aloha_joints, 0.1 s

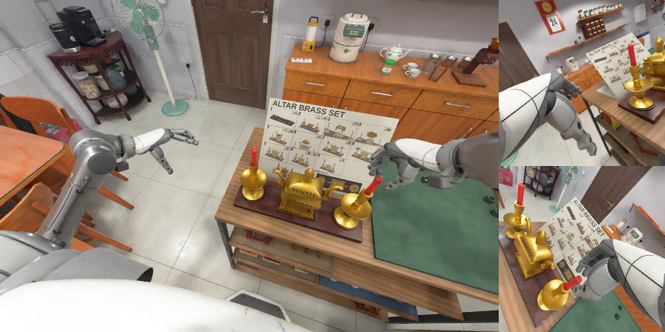R joints 120 80 -143 144 23 -33 93, 497 -204 258, 3 0 -100, 87 49 3, 26, tips 15 29 134, 26 71 135, 7 72 135, -11 43 71. L joints -13 40 19 137 68 -64 3, 469 361 178, 25 -38 -89, -88 30 -37, 104, tips 9 10 133, 25 -112 135, 6 -113 135, -11 -113 131. Torso joints 799. Base. Camera 127 23 653, 60 19 -77, 30 -95 0
[-0.219, 0.700, 0.328, 2.396, 1.192, -1.119, 0.046, 1.00, 0.009, 0.010, 0.133, 0.025, -0.112, 0.135, 0.006, -0.113, 0.135, -0.011, -0.113, 0.131, 2.087, 1.394, -2.492, 2.518, 0.394, -0.581, 1.616, 0.25, 0.015, 0.029, 0.134, 0.026, 0.071, 0.135, 0.007, 0.072, 0.135, -0.011, 0.043, 0.071, 0.799, 0.000, 0.000, 0.000]

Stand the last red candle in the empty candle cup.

[-0.218, 0.700, 0.328, 2.395, 1.191, -1.120, 0.047, 1.00, 0.009, 0.010, 0.133, 0.025, -0.112, 0.135, 0.006, -0.113, 0.135, -0.011, -0.113, 0.131, 2.239, 1.378, -2.558, 2.500, 0.530, -0.522, 1.561, 0.25, 0.015, 0.029, 0.134, 0.026, 0.071, 0.135, 0.007, 0.072, 0.135, -0.011, 0.043, 0.070, 0.799, 0.000, 0.000, 0.000]
